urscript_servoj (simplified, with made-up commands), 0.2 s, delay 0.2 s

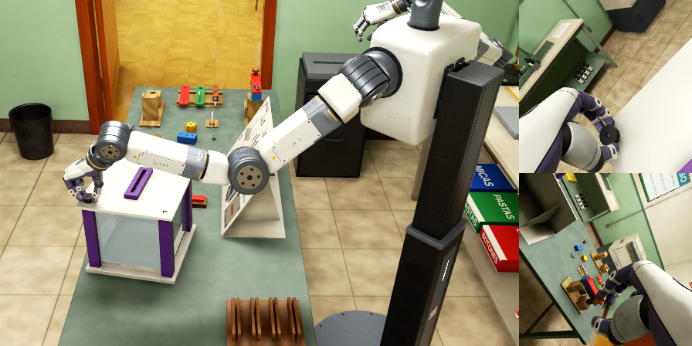R joints -20 64 43 127 91 -71 -43, 428 -380 424, 42 -10 -90, 52 84 15, 22, tips 15 28 124, 24 65 125, 6 66 125, -10 41 66, -21 39 59. L joints 30 41 34 61 27 -76 -26, 523 702 242, -1 -1 -100, -94 -34 1, 21, tips 15 -29 124, 24 -65 125, 6 -64 124, -10 -43 56, -22 -42 51. Torso joints 862. Base. Camera -585 1365 1134, 54 -64 -54, -75 -66 5
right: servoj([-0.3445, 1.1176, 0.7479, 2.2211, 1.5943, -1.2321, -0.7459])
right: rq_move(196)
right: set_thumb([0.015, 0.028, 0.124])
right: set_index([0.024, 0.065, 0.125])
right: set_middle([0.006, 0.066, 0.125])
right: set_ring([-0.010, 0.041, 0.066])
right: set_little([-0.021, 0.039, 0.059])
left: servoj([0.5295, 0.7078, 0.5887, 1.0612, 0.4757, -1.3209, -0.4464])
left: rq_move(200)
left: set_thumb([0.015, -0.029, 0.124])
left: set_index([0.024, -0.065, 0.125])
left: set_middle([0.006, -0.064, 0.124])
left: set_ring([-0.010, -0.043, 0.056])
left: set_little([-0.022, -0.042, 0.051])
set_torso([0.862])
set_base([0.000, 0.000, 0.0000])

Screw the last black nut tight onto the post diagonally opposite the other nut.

right: servoj([-0.3448, 1.1175, 0.7479, 2.2193, 1.5946, -1.2325, -0.7478])
right: set_thumb([0.015, 0.027, 0.125])
right: set_ring([-0.010, 0.041, 0.065])
left: servoj([0.7281, 0.8454, 0.4803, 0.6743, 0.7750, -1.4238, -1.1137])
left: rq_move(240)
left: set_thumb([0.017, -0.051, 0.116])
left: set_index([0.022, -0.055, 0.122])
left: set_middle([0.006, -0.056, 0.122])
left: set_little([-0.021, -0.041, 0.051])
set_base([0.000, 0.000, -0.0002])
